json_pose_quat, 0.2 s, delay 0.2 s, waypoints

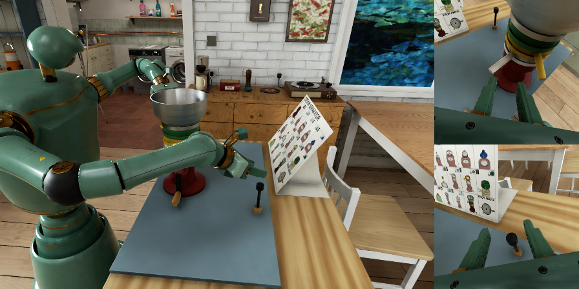R 779 -135 189, 71 48 -53, 55 -84 -3, 52. L 464 170 249, 49 -63 -61, -79 -61 -1, 30. Base. Camera 720 -783 593, -8 89 -45, 100 9 1
{"right": {"position": [0.779, -0.135, 0.189], "rotation": [0.149, -0.839, -0.243, -0.464], "gripper": 0.052}, "left": {"position": [0.464, 0.170, 0.249], "rotation": [0.194, 0.803, -0.397, 0.399], "gripper": 0.030}, "base": [0.000, 0.000, 0.000]}

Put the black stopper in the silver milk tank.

{"right": {"position": [0.784, -0.135, 0.157], "rotation": [0.149, -0.839, -0.242, -0.465]}, "left": {"rotation": [0.197, 0.803, -0.399, 0.397]}, "base": [0.000, 0.000, 0.001]}
